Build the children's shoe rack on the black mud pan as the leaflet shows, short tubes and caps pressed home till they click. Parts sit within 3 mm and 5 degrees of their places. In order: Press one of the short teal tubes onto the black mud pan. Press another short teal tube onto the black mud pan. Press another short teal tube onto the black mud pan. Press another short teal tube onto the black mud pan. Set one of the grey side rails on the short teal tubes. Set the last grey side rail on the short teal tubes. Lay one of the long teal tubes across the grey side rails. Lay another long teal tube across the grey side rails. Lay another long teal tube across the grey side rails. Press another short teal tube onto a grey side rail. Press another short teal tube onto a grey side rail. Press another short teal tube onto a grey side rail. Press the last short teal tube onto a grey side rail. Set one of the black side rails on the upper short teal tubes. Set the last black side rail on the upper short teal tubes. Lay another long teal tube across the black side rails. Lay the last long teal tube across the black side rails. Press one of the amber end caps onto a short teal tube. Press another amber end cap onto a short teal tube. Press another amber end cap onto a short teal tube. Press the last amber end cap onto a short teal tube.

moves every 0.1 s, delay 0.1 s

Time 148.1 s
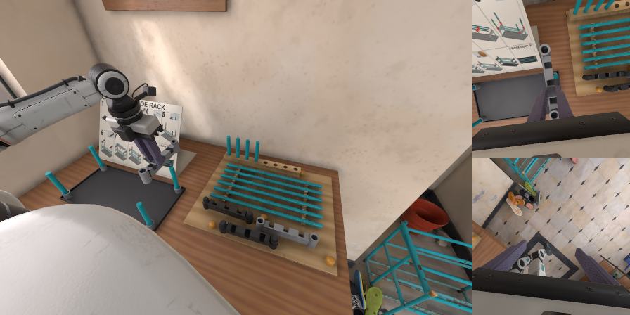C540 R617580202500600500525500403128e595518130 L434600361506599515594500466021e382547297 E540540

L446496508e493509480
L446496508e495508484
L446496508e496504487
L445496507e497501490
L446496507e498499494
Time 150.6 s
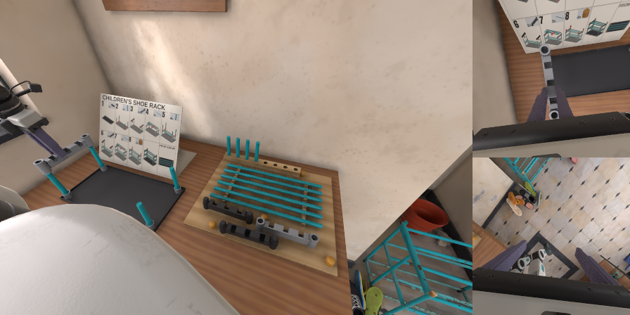C540 R617581202500600500525500403128e595518130 L348602374505599515594500466021e383544300 E540540

L496505501
L499510500
L500512500
L500512500
L500512500
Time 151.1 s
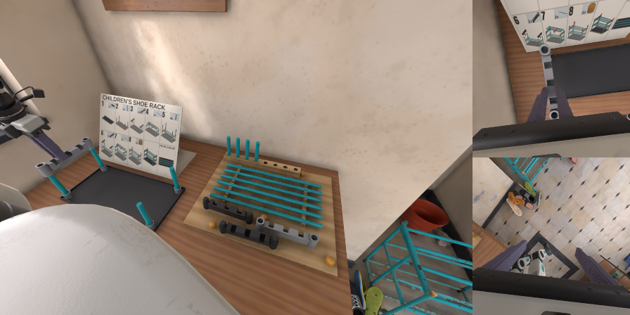C540 R617581202500600500525500403128e595518130 L347607375505599515594500466021e385544302 E540540

L500510500
L500506500
hold
hold
hold
L500501501500500500500
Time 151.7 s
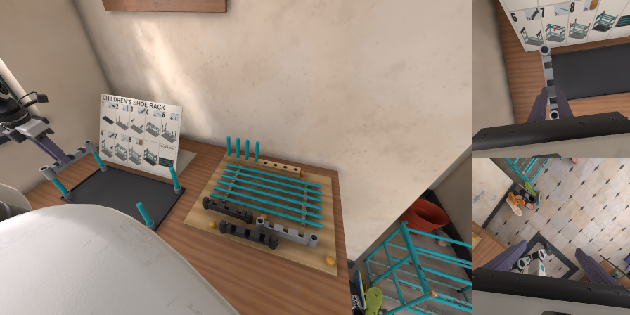C540 R617581202500600500525500403128e595518131 L347610375505599515594501466021e385545303 E540540

hold
hold
hold
L500500500
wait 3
L500500501500500500513
hold
hold
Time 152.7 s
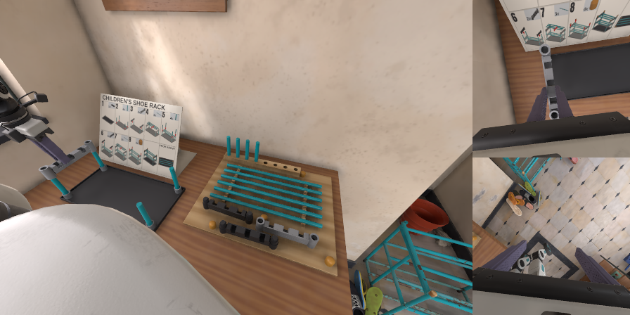C540 R617581202500600500525500403128e595518130 L347610375505599515594501466021e385545302 E540540

hold
hold
hold
L500498499
L500489499
L500480499500500499500
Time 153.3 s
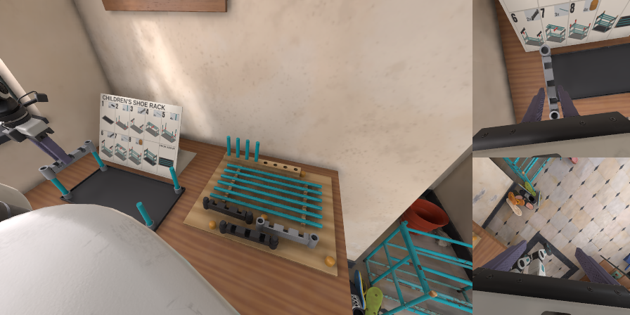C540 R617581202500600500525500403128e595518130 L347610375505599515594501466034e385545302 E540540

L505475498500502499500
L513477496499504500500
L527487492499507501500
L540498489499510501500
L547505486499511500500
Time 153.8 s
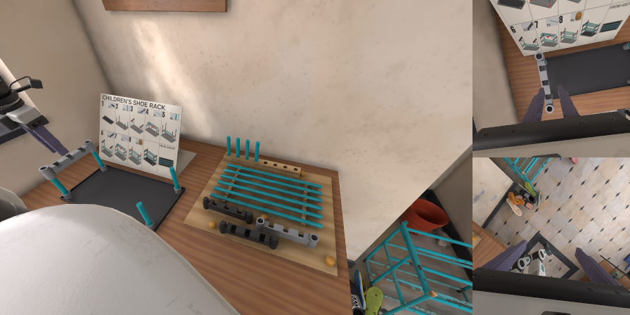C540 R617581202500600500525500403128e595518130 L353599373506599514592500460034e382544297 E540540

L552508485498512499500
L553509485498512499500e495511481
L553508485498512499500e497510486
L553508485499512499500e498508490
L553509485499512500500
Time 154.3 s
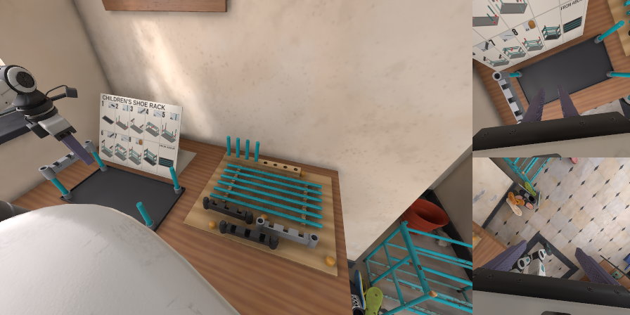C540 R617581202500600500525500403128e595518130 L380602365507599511581501442034e377550284 E540540

L553508485498513500500
L553508485498513499500
L553509486498512499500e501501504
L553508486499512499500e503502509
L553508486499512500500e503500511
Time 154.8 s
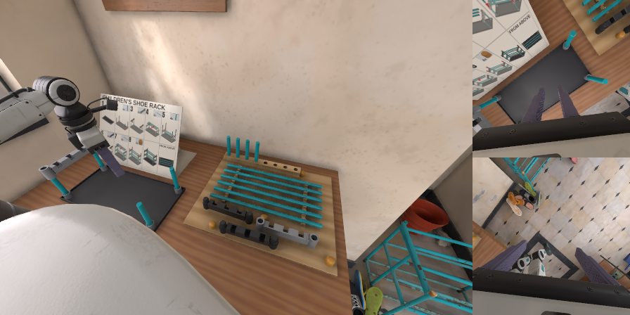C540 R617581202500600500525500403128e595518130 L408607357507599507566501425034e377551283 E540540

L553508485499512500500e504496515
L552508485499512500500e507494521
L552508486499512500500e509493525
L551507486499512500500e511491528
L551507486499512500500e514490531
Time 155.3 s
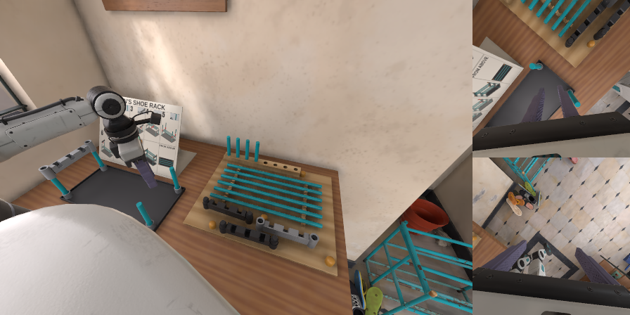C540 R617581202500600500525500403128e595518130 L437611349507600504547501412034e380549292 E540540

L551507485499513500500
L551507486499512500500
L551508486499512500500
L552508486500512500500
L551507486500512501500
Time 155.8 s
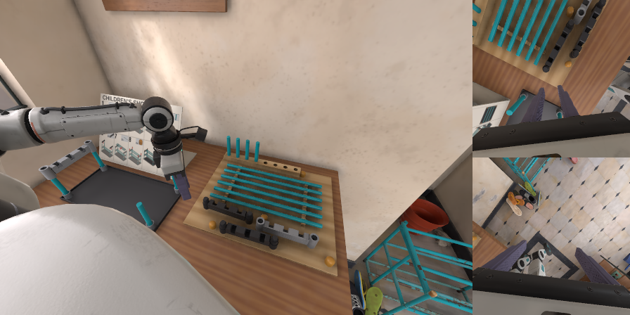C540 R617581202500600500525500403128e595518130 L465615341506600501525500403034e392542312 E540540

L551507486500512501500
L551507486500512500500e547488533
L551507486500512500500e550488529
Re500499500 L551506487500512500500
L551507487500512501500
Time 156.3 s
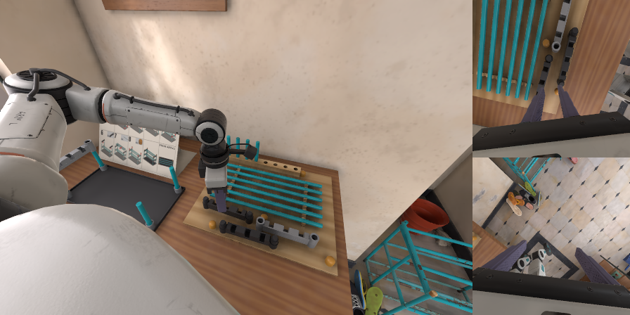C540 R617580202500600500525500403128e595518130 L493619333503600500502500400034e418534332 E540540

L551508487500512500500
L550508486500512500500
L550507487500511500500
L547507487500511500500
L542506489500510500500
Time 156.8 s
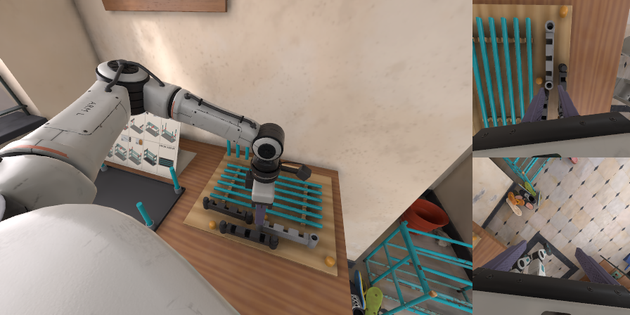C540 R617581202500600500525500403128e595518130 L521624325501600500480500402034e450533339 E540540

L534507491501508500500
L525508493501506500500
L517508496500504500500
L509505498500502499500
L503502500500501499500
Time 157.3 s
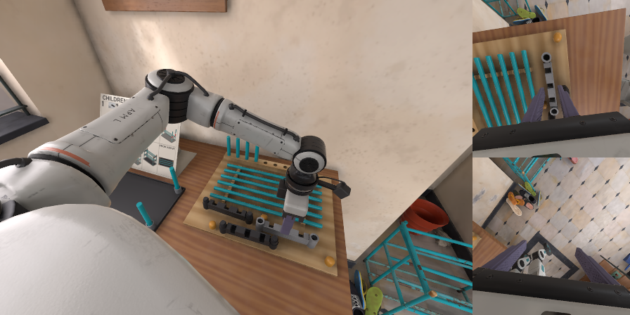C540 R617581202500600500525500403128e595518130 L538628320499600500466500406034e469537338 E540540

hold
hold
L500509500
L500518500
L499520500
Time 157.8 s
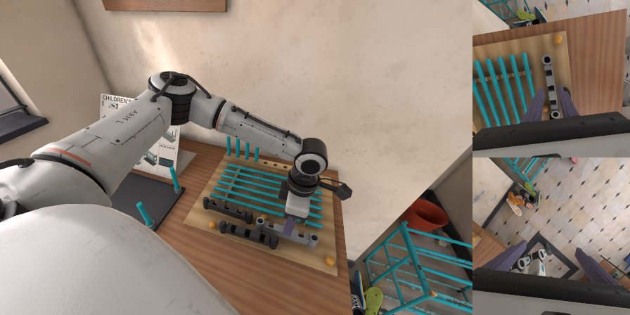C540 R617581202500600500525500403128e595518130 L539630320500600500466500406034e469538337 E540540

L499518500e504506499
L500515500
L500512500
L500510500
L500507500
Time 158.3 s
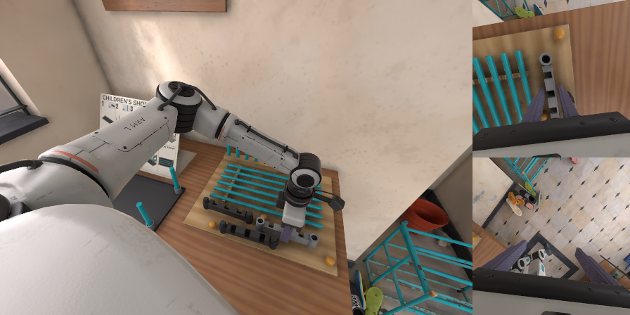C540 R617581202500600500525500403128e595518130 L539639320500600500466500406034e471542337 E540540

L500504500
hold
hold
L500500500500500500466
hold
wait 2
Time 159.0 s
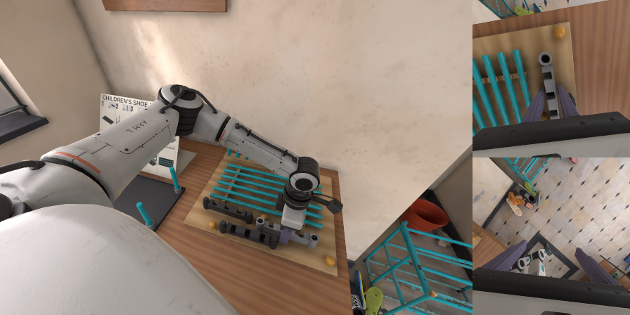C540 R617581202500600500525500403128e595518130 L539641320500600500465500406034e471543337 E540540

hold
hold
L500498500
L500488500500498500500
L500477501500496500500
L496468502500491500500
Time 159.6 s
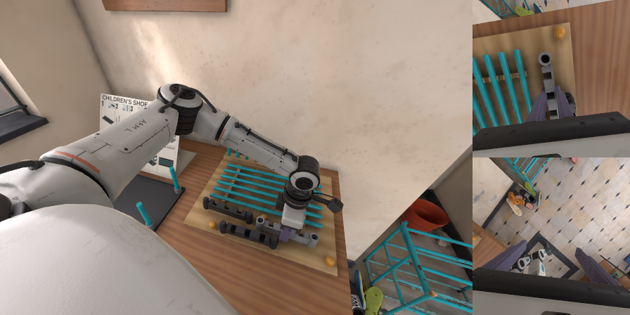C540 R617581202500600500525500403128e595518130 L539639320500600500467500406021e471542337 E540540

L492463504500486500500
L485462507500484500500e480478503
L479466511500482501500e474480503
L473473515499481501500e470485502
L469479517499482500500
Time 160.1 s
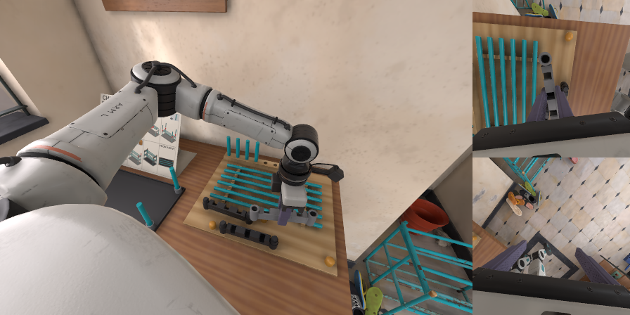C540 R617581202500600500525500403128e595518130 L532620323501600501492501400021e461533339 E540540

L464484520500482500500
L461489521500481501500
L458493521500481501500
L456494520500481501500
L454494517500481501500e456502489
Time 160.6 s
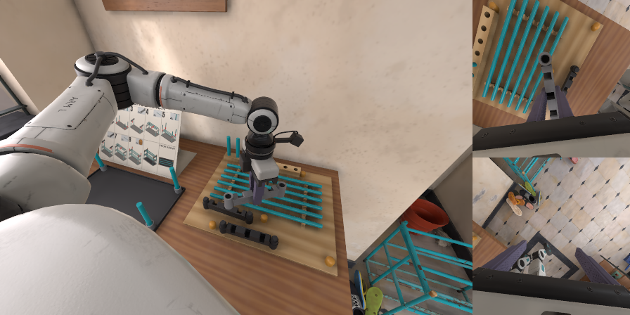C540 R617581202500600500525500403128e595518130 L512612334501600500528500404021e438530338 E540540

L454494514500482500500e455502485
L454494512500482500500e455504482
L453495510499481501500
L453495508500481501500
L452494507500481501500
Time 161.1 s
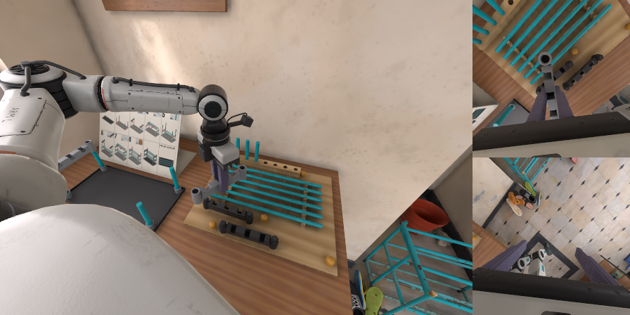C540 R617581202500600500525500403128e595518130 L487609342501600500560499420021e413533329 E540540

L452494505500481501500
L452494503500482501500
L453495502500483501500
L456495501499484501500
L463496501500485501500
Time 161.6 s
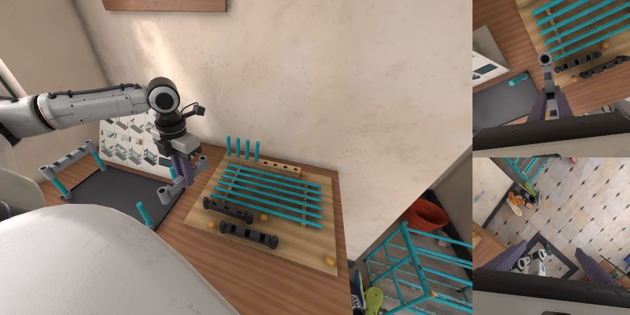C540 R617581202500600500525500403128e595518130 L461606345501600500584500446021e392541313 E540540

L469498501500487501500
L476502500500491500500e491511483
L484504500500493500500
L492503500
hold
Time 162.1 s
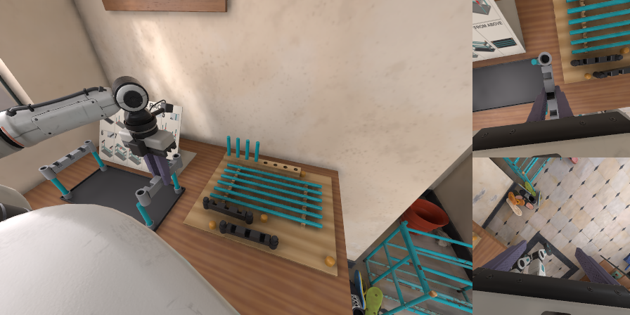C540 R617581202500600500525500403128e595518130 L445606345501600500594499465021e384547301 E540540

hold
hold
L494501502
L488503504
L488503505
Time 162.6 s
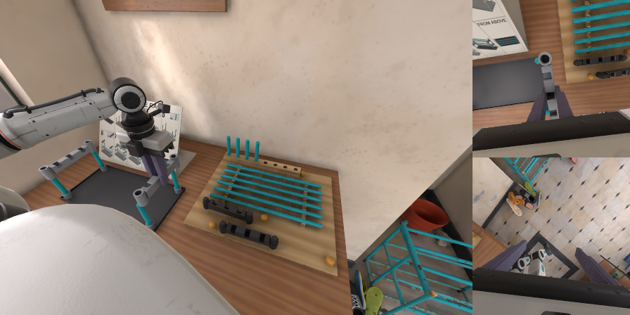C540 R617581202500600500525500403128e595518130 L442606346500600500594500466021e384547300 E540540

L490503504
L491502503
L493502502
L496506502
L499510501
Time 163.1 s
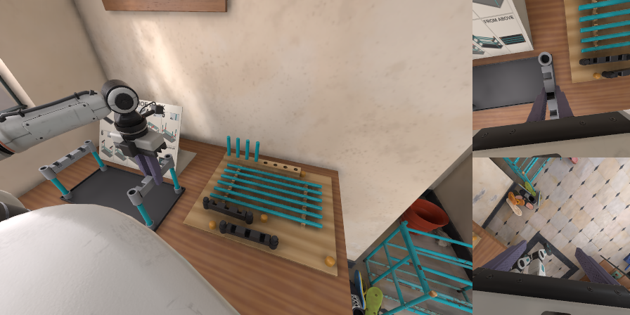C540 R617581202500600500525500403128e595518130 L438608348500600500594500466021e382548297 E540540

L500512500
L500512500
L500512500
L500511500
L500506500
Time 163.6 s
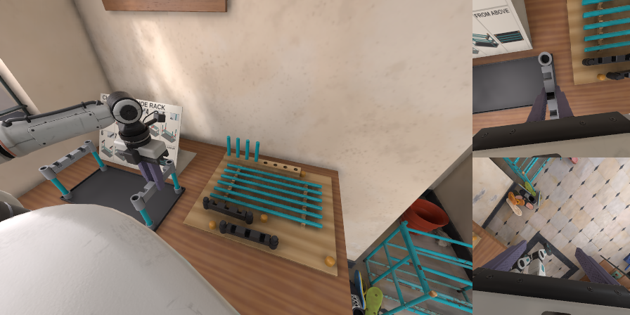C540 R617581202500600500525500403128e595518130 L438615348500600500594500466021e382548297 E540540

hold
hold
L500501500500500500512
hold
hold
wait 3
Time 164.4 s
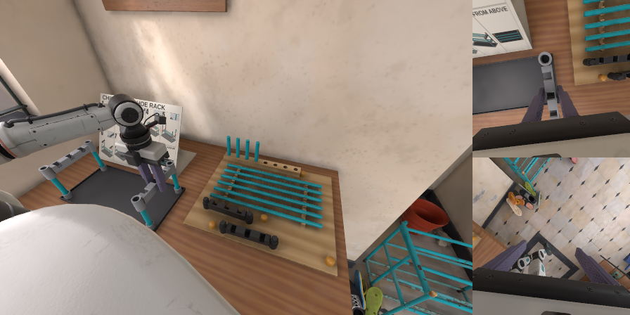C540 R617581202500600500525500403128e595518130 L438616348500600500594500466033e382548297 E540540

L500494500e500505499
L500483500
L501476500500501500500
L501474500500503500500
L504478500500506500500
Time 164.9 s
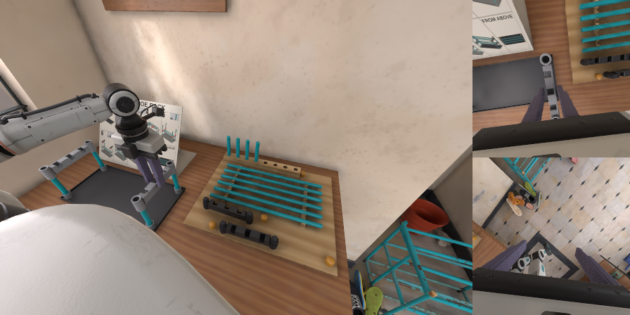C540 R617581202500600500525500403128e595518130 L438608348500600500594500465033e382549297 E540540

L508486500500510500500
L512493500500513500500
L515497501500513500500
L518501500500514500491
L521504500500516500500
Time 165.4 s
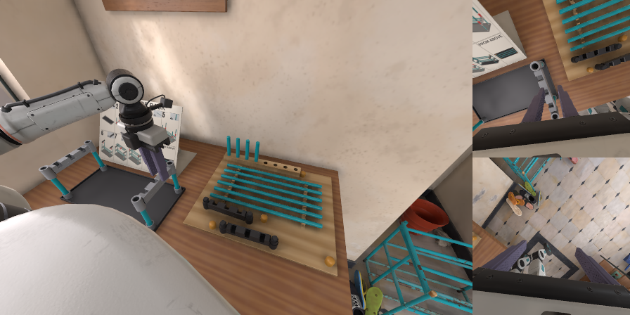C540 R617581202500600500525500403128e595518130 L444603348501600501584500446033e384547301 E540540

L524506500500517500500
L527508501500517500500
L529510501500518500500
L529512501500518500500
L529513501500518500500
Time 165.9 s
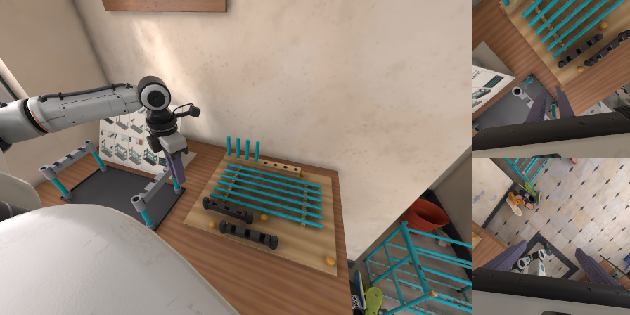C540 R617581202500600500525500403128e595518130 L458607348500600500562500421024e391542311 E540540

L530513501500518500500
L530514501500518499500
L530514501500518499500
L530513501500518499500e526492519
L530513500500518500500e527491519
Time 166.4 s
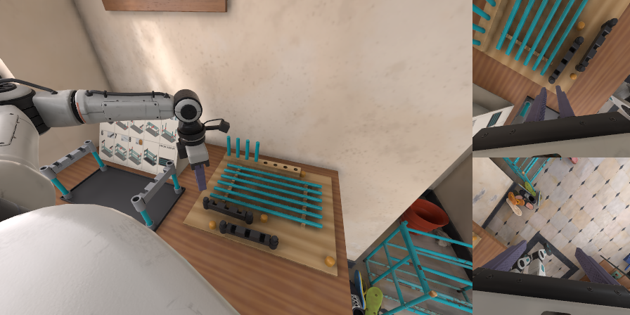C540 R617581202500600500525500403128e595518130 L475615348500600499531499405024e403538323 E540540

L530513501501518500500
L530514501501518499500
L529513501500518499500
L528512501500517499500
L527512501500516500500
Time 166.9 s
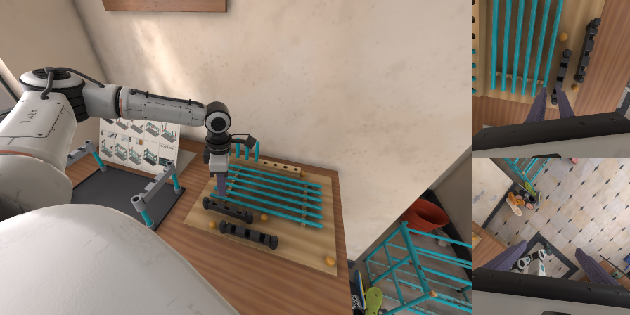C540 R617581202500600500525500403128e595518130 L491622349500600499497499400024e419535333 E540540

L524511500500514500500
L521510500501512499500
L517510500501511499500
L514509501500510499500
L511509501500508500500
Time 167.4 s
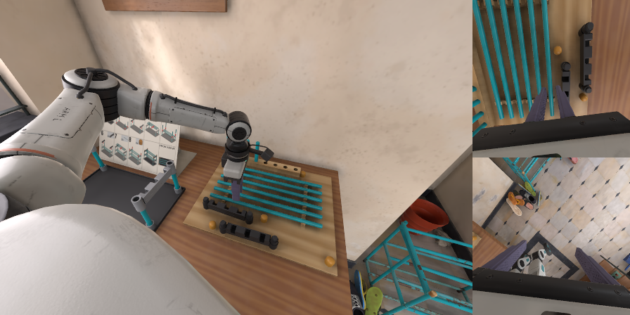C540 R617581202500600500525500403128e595518130 L503628349500600500472500404024e432536337 E540540

L508507501500505500500
hold
hold
hold
L500500500
